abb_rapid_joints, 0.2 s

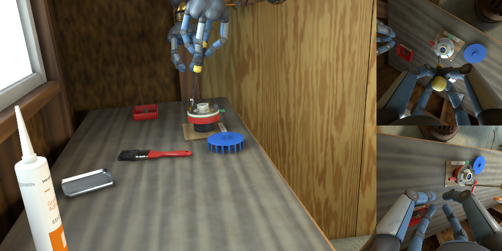R joints 80 70 -86 86 94 -87 -34, 632 -531 1145, 5 42 -90, 77 57 31, 30, tips 0 -25 179, 24 0 179, 0 25 179, -25 0 179. L joints 1 87 -92 92 75 -75 68, 627 -273 1234, 19 -24 -95, -89 37 -27, 26, tips 0 23 178, 22 0 177, 0 -23 178, -21 0 177. Torso joints 570. Base. Camera 863 868 1383, -14 -94 -32, -98 18 -9
T_ROB_R: MoveAbsJ [79.5,70.2,-85.6,86.4,94.4,-87.2,-33.8], vmax, fine, tool0;
T_ROB_R: g_MoveTo 29.9;
T_ROB_R: Set_thumb [0.0,-24.9,178.8];
T_ROB_R: Set_index [24.5,0.1,178.8];
T_ROB_R: Set_middle [0.4,24.6,179.0];
T_ROB_R: Set_ring [-24.9,-0.1,178.6];
T_ROB_L: MoveAbsJ [1.5,86.8,-91.7,91.7,75.1,-74.6,68.2], vmax, fine, tool0;
T_ROB_L: g_MoveTo 26.3;
T_ROB_L: Set_thumb [0.0,23.2,177.6];
T_ROB_L: Set_index [21.8,0.3,177.0];
T_ROB_L: Set_middle [0.1,-22.7,177.6];
T_ROB_L: Set_ring [-20.8,0.1,176.8];
Set_torso [569.6];
Set_base [0.0,0.0,0.0];

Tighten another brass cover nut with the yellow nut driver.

T_ROB_R: MoveAbsJ [79.5,70.3,-85.6,86.5,94.5,-87.3,-33.7], vmax, fine, tool0;
T_ROB_R: g_MoveTo 30.0;
T_ROB_R: Set_thumb [0.0,-24.3,178.8];
T_ROB_R: Set_index [24.1,0.1,178.8];
T_ROB_R: Set_middle [0.4,24.2,179.0];
T_ROB_R: Set_ring [-24.5,-0.1,178.5];
T_ROB_L: MoveAbsJ [1.6,87.4,-92.4,91.6,75.7,-73.8,62.4], vmax, fine, tool0;
T_ROB_L: g_MoveTo 11.4;
T_ROB_L: Set_thumb [0.0,3.3,165.7];
T_ROB_L: Set_index [-6.2,-1.7,160.1];
T_ROB_L: Set_middle [-0.9,6.3,160.6];
T_ROB_L: Set_ring [5.2,2.6,161.3];
Set_torso [568.5];
Set_base [0.0,0.1,0.0];
